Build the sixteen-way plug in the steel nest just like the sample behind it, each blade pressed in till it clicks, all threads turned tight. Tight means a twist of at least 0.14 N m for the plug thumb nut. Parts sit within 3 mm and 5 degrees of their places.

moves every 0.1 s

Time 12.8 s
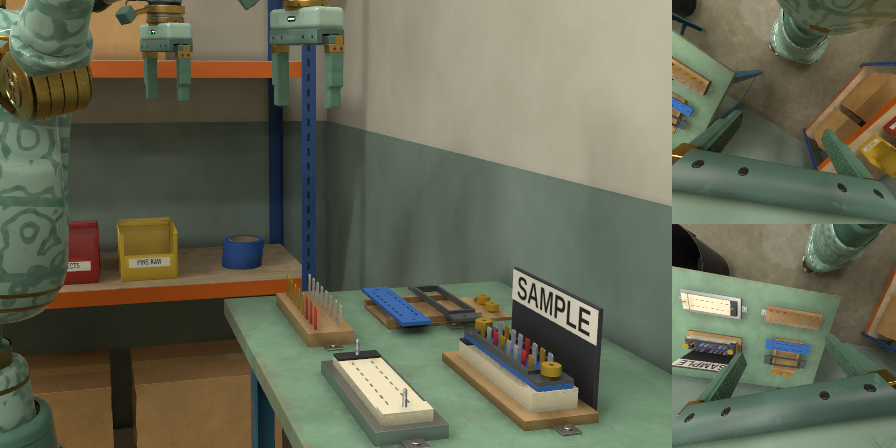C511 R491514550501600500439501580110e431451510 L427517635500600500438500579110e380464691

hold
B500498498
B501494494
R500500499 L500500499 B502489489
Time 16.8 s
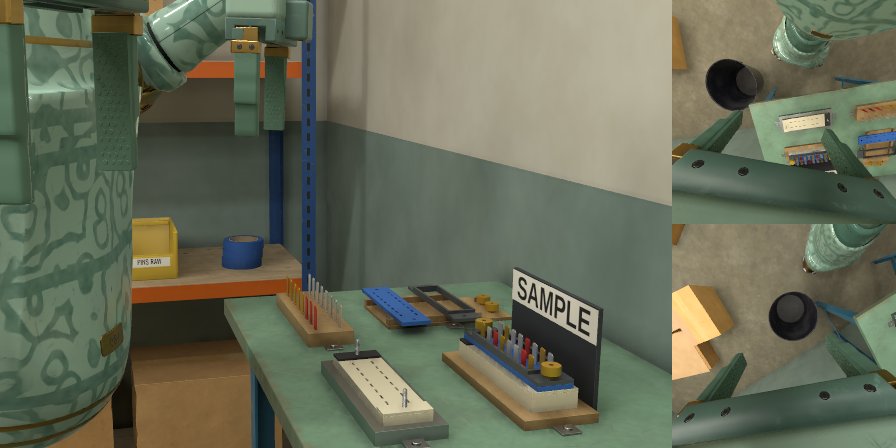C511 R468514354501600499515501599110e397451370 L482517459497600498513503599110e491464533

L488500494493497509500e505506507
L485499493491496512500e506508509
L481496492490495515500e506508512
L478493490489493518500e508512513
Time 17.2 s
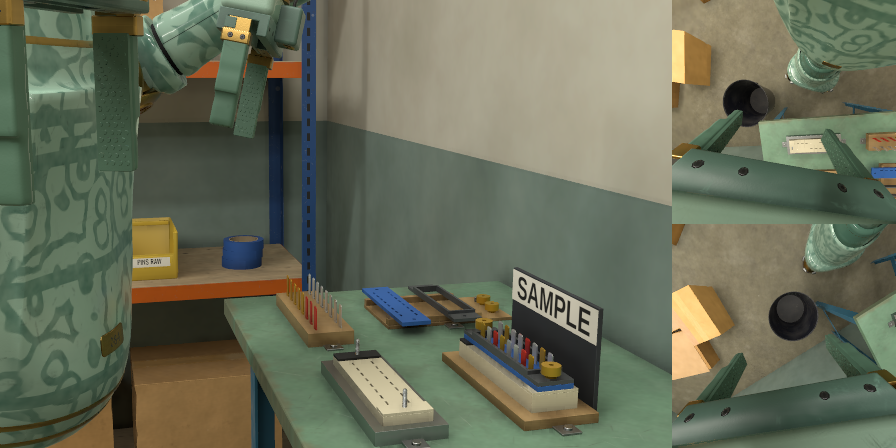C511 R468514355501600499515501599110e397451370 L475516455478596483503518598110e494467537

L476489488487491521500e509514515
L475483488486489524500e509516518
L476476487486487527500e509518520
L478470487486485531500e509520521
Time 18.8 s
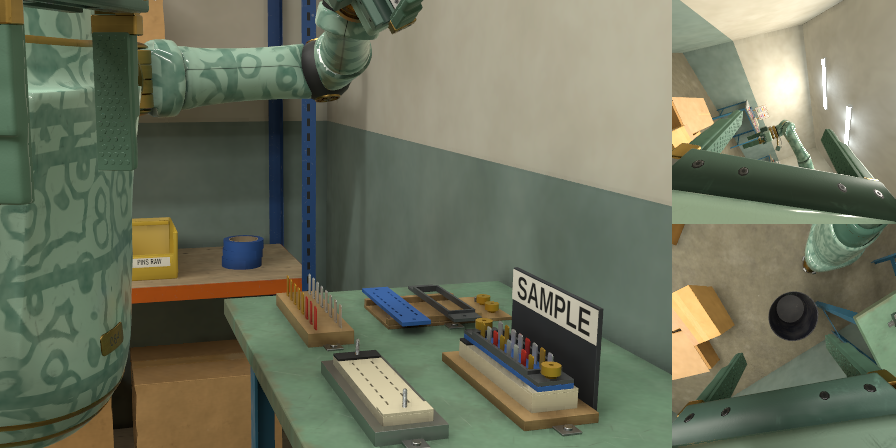C511 R468514355501600499515501599110e397451370 L516474458519479404460409512110e496502579

L573554549506471552500e484524529
L564568558508471549500e480520531
L553575568510470546500e477515531
L540578577512470544500e476512528
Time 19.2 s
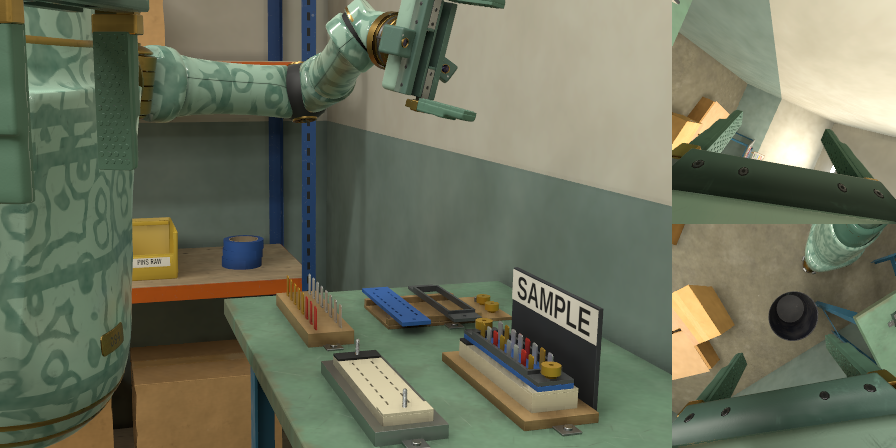C511 R468514355501600499515501599110e397451370 L540499481556514419522403499110e487511593

L527578584514471541500e474509529
L514574590515473538500e471505529
L500567592515475535500e470502526
L488558592515477533500e470499524
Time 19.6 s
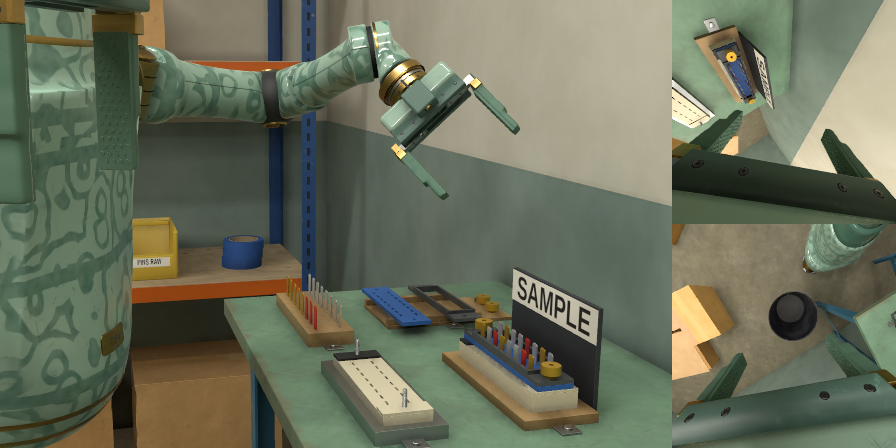C511 R468514355501600499515501599110e397451370 L547531519561563451572431501110e474514605

L478549589515479531500e470497522
L471540583514482528500e471496519
L467530575512485525500e474494515
L464522567511488524500e476493513
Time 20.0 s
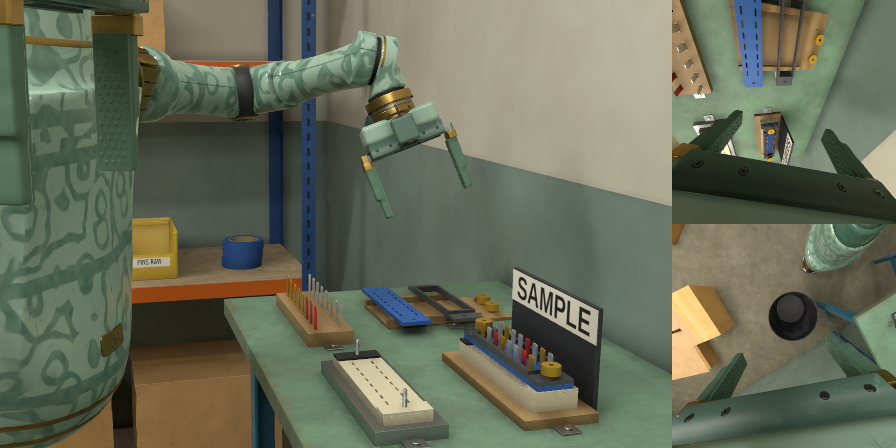C511 R468514355501600499515501599110e397451370 L533550558534592482594468515110e461512614

L464514558509490521500e477493511
L465509550508492518500
L468505542507493515500
L473502535506494513500
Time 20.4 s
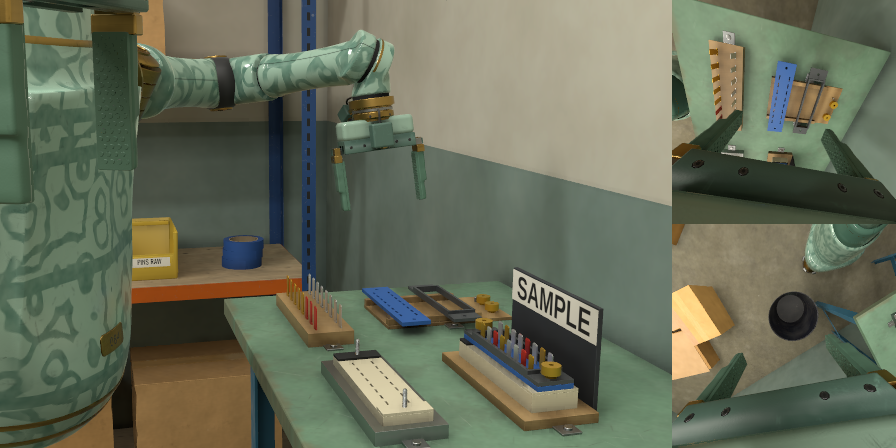C511 R468514355501600499515501599110e397451370 L520554577514599494596488523110e451509618

L478500527505496511500
L483499521504498508500
L488499515502498506500
L492499508
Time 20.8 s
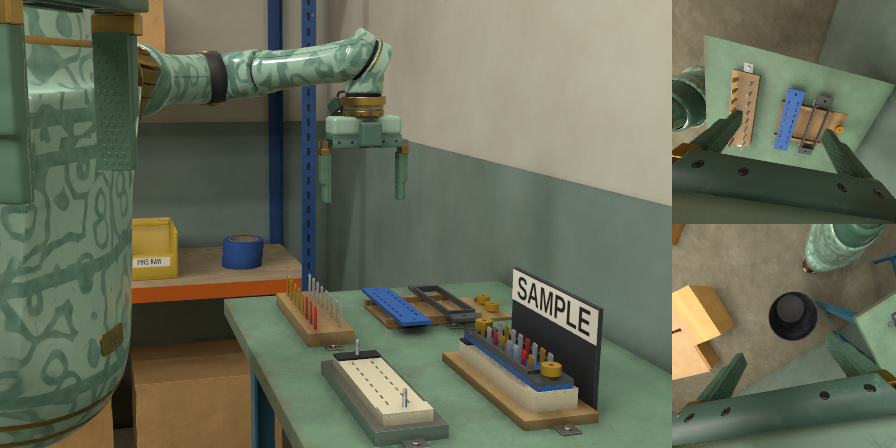C511 R468514355501600499515501599110e397451370 L512554587501600499596500528110e447507620

hold
L499500501
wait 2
L491510499501500500460
L481522498500500500460
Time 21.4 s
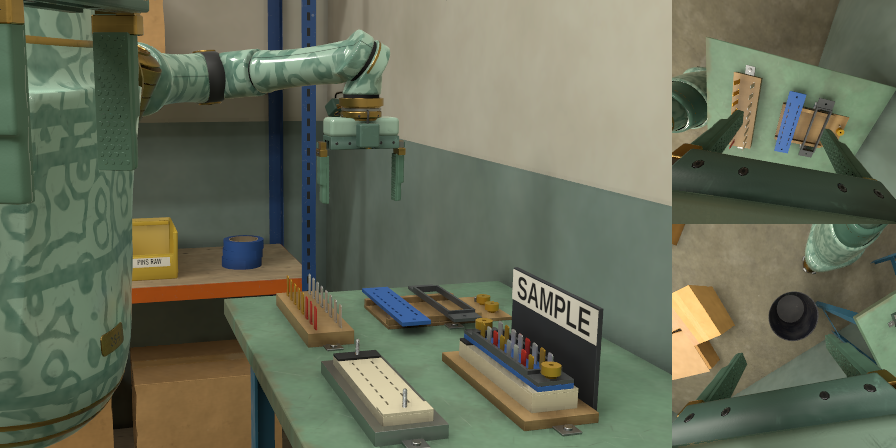C511 R468514355501600499515501599110e397451370 L510556587500600500596500528093e445506620

L473531499500500500460
L468537498500500500460
L466541498500500500463
L468541498
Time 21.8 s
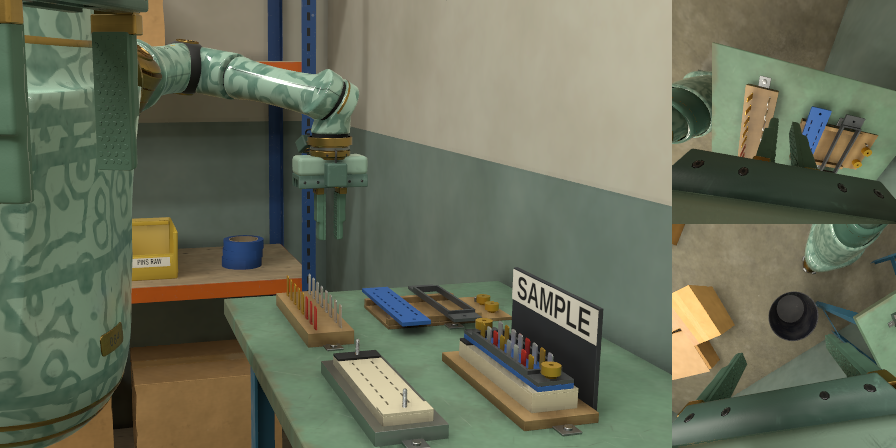C511 R468514355501600499515501599110e397451370 L499569586500600500596500528017e435501622

L478538498
L489533499
L497525500
L499516500
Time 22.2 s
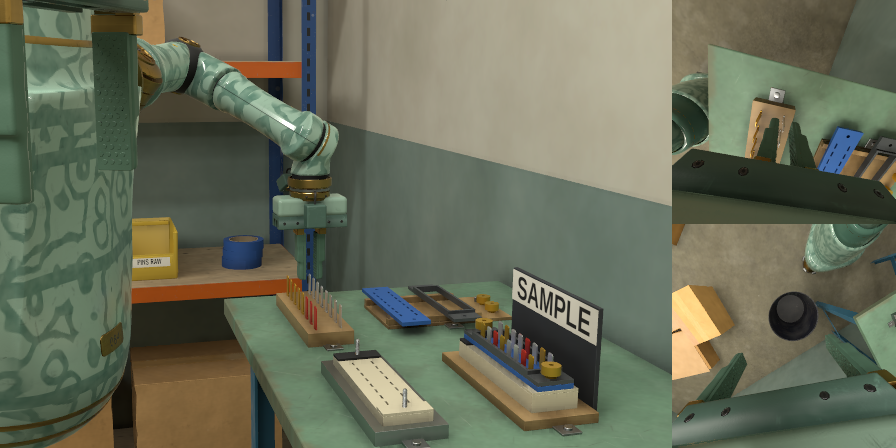C511 R468514355501600499515501599110e397451370 L491586586500600500596500528016e435502622

L499507500
L500502500
L500500500
hold
hold
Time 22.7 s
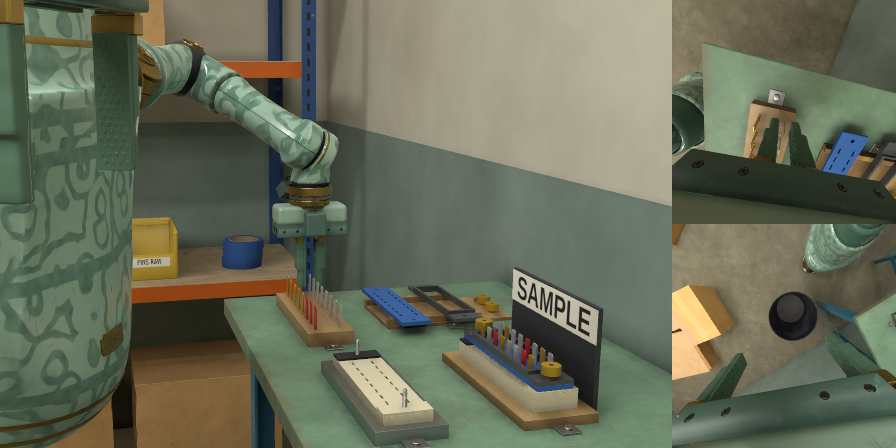C511 R468514355501600499515501599110e397451370 L491588586500600500596500528016e436502622

L500498499500501500500
L500496498
hold
hold
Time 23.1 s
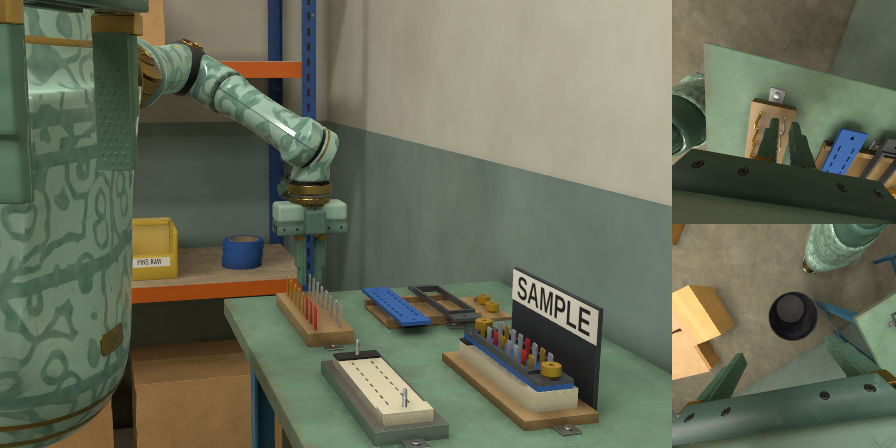C511 R468514355501600499515501599110e397451370 L491588585500600500596500527016e436502622

hold
L500500500500500500484
hold
hold
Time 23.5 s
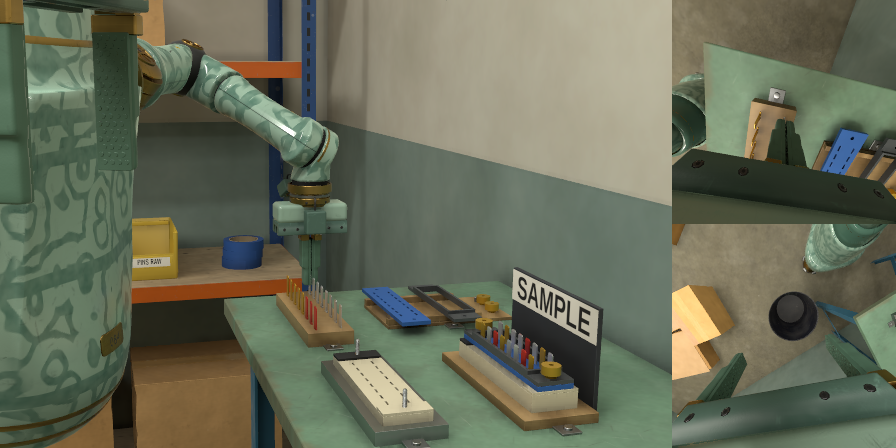C511 R468514355501600499515501599110e397451370 L491588585500600500596500527001e436502622

hold
L499493500
L499481500
L500471499
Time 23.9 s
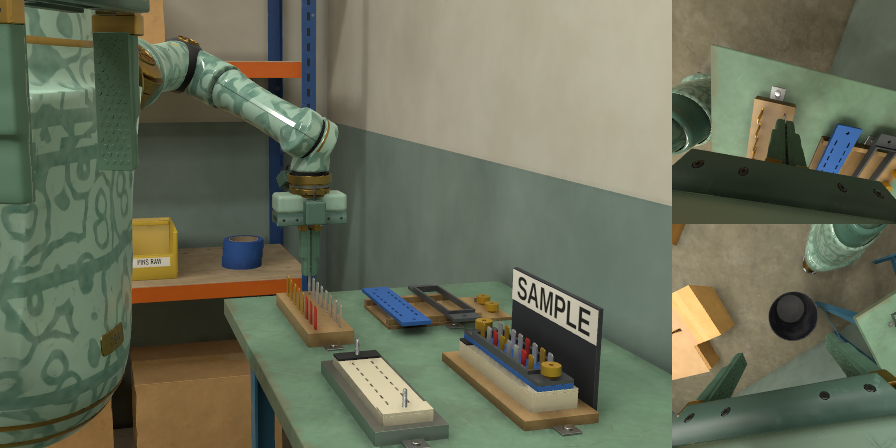C511 R468514355501600499515501599110e397451370 L491582585500600500596500527000e434501622

L501466497
L502471489
L506481478
L509491466
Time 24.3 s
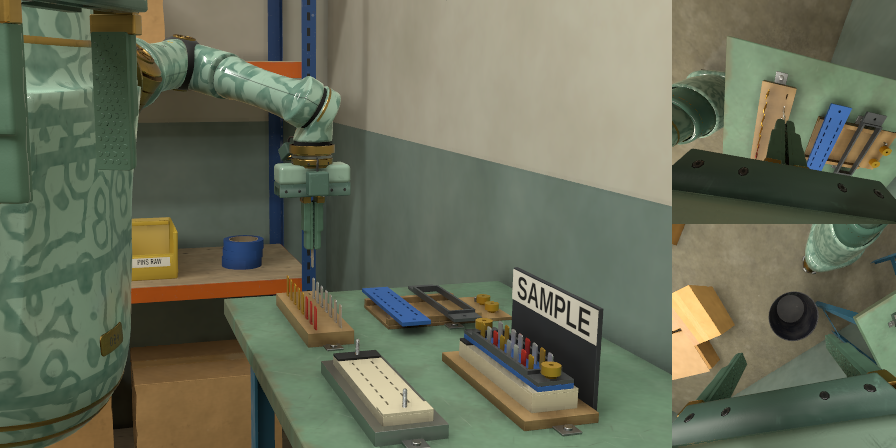C511 R467514355501600499515501599110e397451370 L492572580501600500596499527001e435500622

L512496457
L513498452
L513498450
L513498450
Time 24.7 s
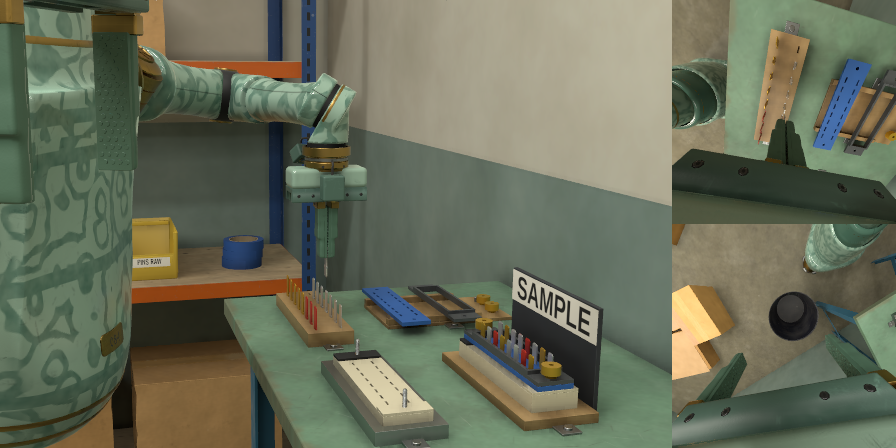C511 R468514355501600499515501599110e397451370 L499570557500600500596500527000e453514617

L513497450
L513497449
L514497449
L514498450500500500500
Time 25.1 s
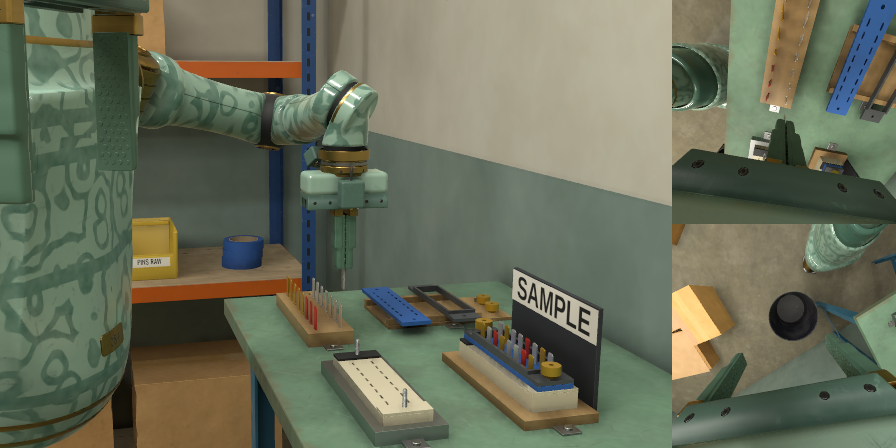C511 R468514355501600499515501599110e397451370 L505569535500600500596500527000e474523603

L513498450
L513497450
L513497451
L514497450
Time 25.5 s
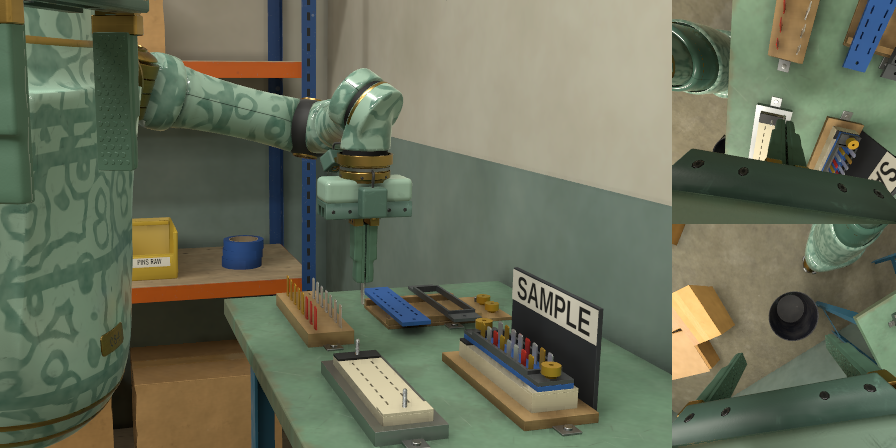C511 R468514355501600499515501599110e397451370 L511568512500600501596500527000e490525584

L514497450
L513498452
L512498456
L510498463
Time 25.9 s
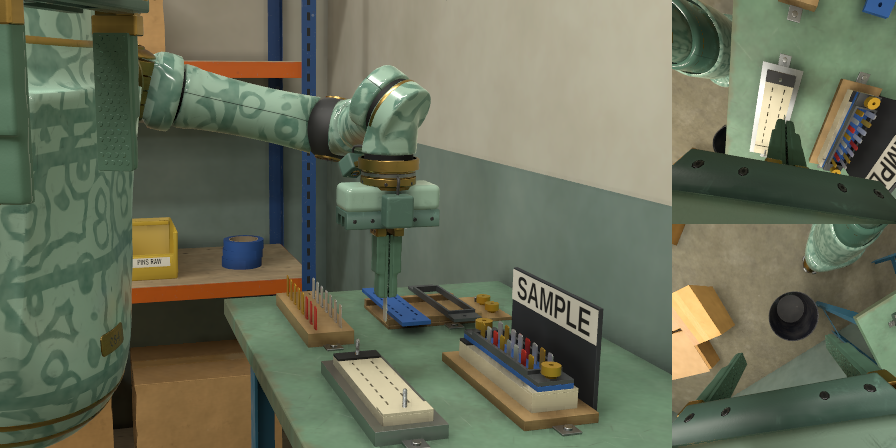C511 R468514354501600499515501599110e397451370 L516567492500600501596500527000e500523564

L507499474
L504499486
L501499495
hold
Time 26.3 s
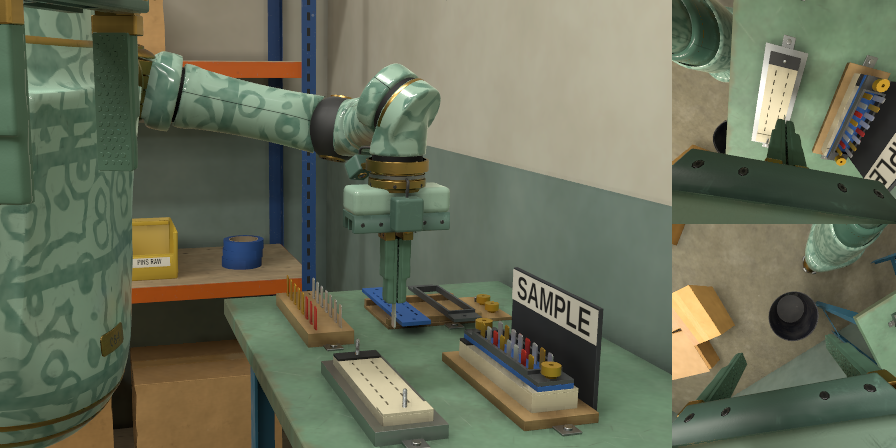C511 R468514354501600499515501599110e397451370 L517567486500600500596500527000e501523557

hold
hold
L502503490e500506489
L504507479e501509477
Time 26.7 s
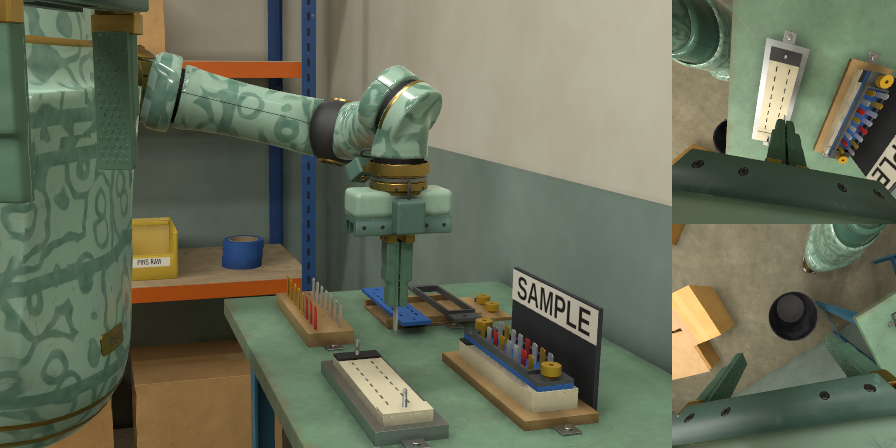C511 R468514355501600499515501599110e397451370 L518568485500600500596500527000e501524555

L506511469
L507514466
L505519473
L503524483
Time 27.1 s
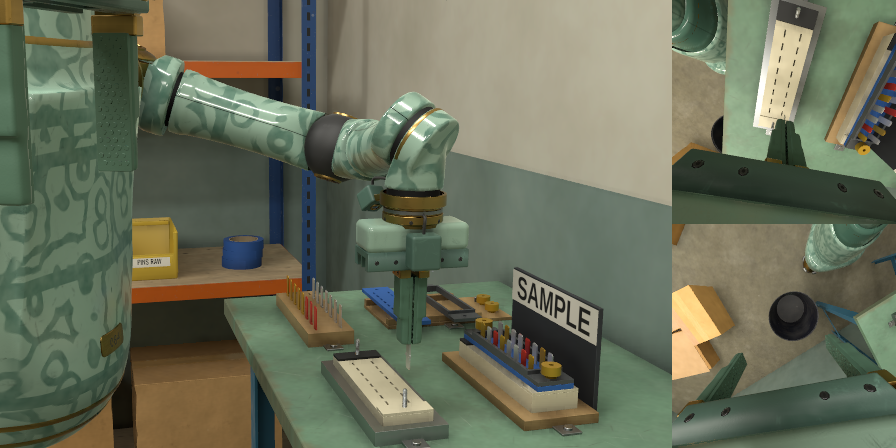C511 R468514354501600499515501599110e397451370 L520576471499600501596500527000e501528541

L501521492
L501516498
L500509500
hold
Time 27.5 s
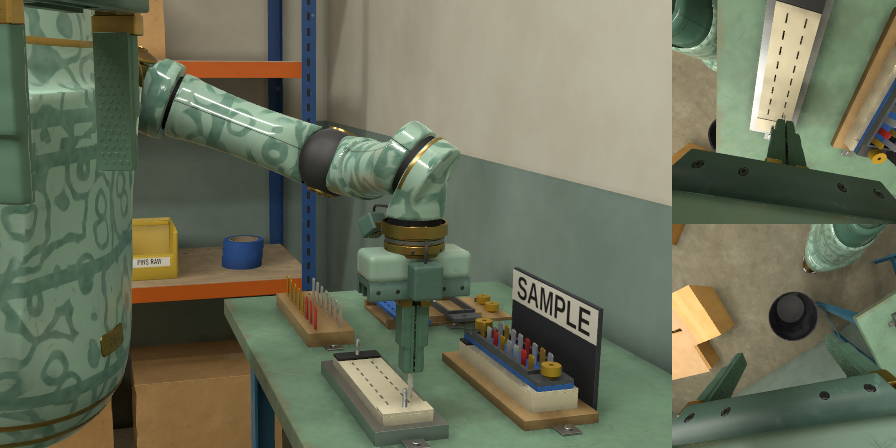C511 R468514355501600499515501599110e397451370 L521581470500600500596500527000e499533539

hold
L498501501
L498502501
L499503500
L499504500
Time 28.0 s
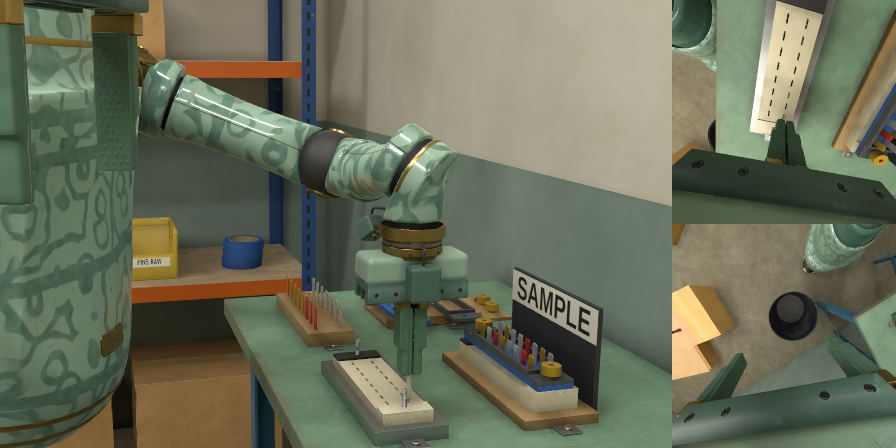C511 R468514355501600499515501599110e397451370 L520582470500600500596500527000e499534539

hold
hold
L499500500
L499498500
hold
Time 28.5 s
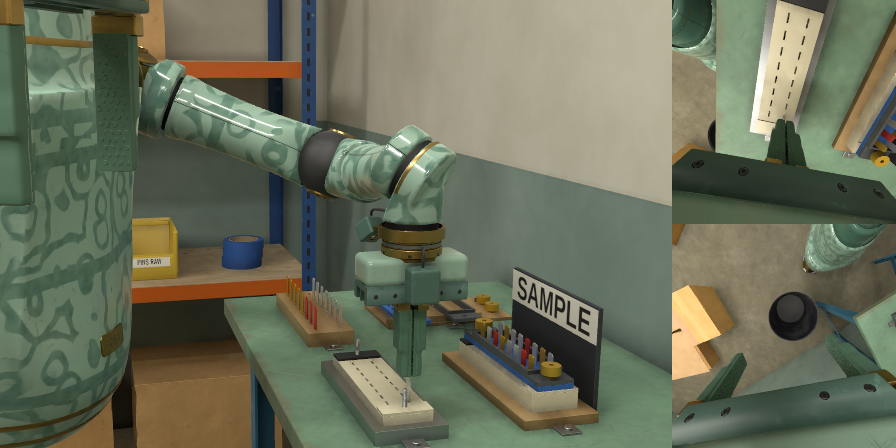C511 R468514355501600499515501599110e397451370 L520583470500600500596500527000e499533539

hold
L499502501
L500503500
L500502500
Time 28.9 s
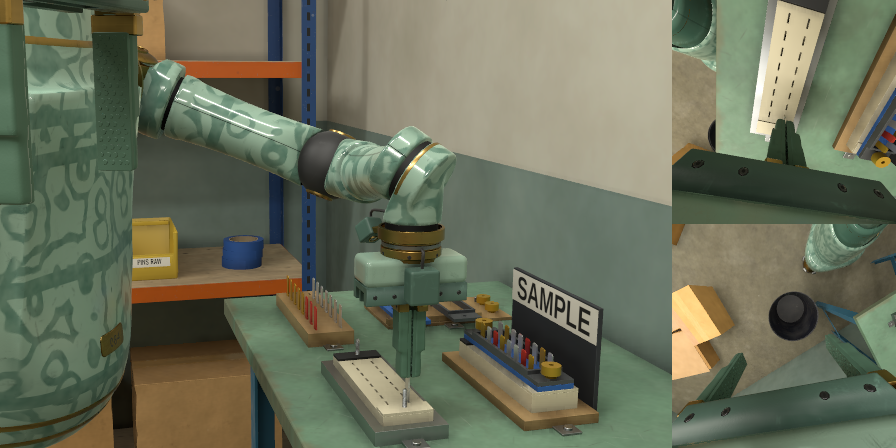C511 R468514355501600499515501599110e397451370 L520583470500600500596500527000e499534539

hold
hold
hold
hold
L500504500
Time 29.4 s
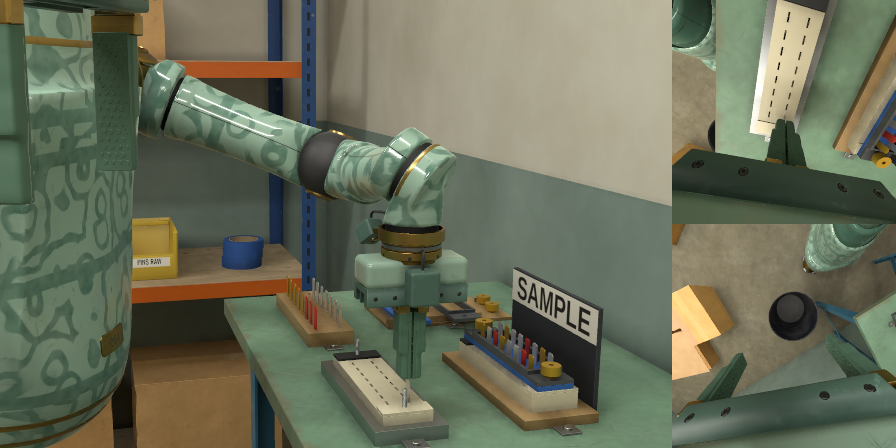C511 R468514354501600499515501599110e397451370 L520583470500600500596500527000e499534539

L500508500
L499511500
L499511501
L499509501
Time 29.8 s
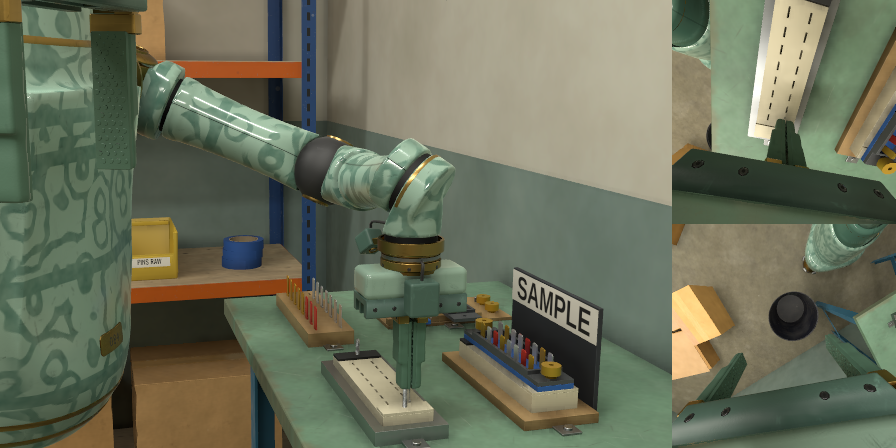C511 R467514355501600499515501599110e397451370 L520586470500600500596500527000e498536539

hold
L499505501
L499502501500500501515e498504499
L499501500
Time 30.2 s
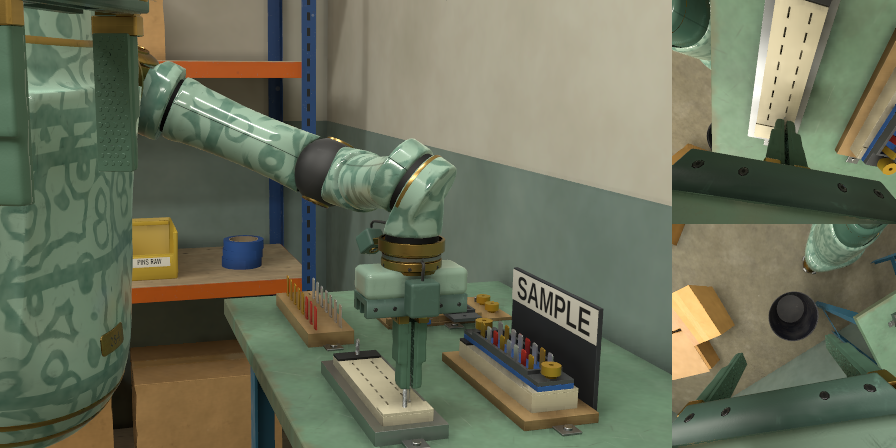C511 R468514354501600499515501599110e397451370 L520586470500600500596500527015e498536539

hold
hold
L500497501
L500488501
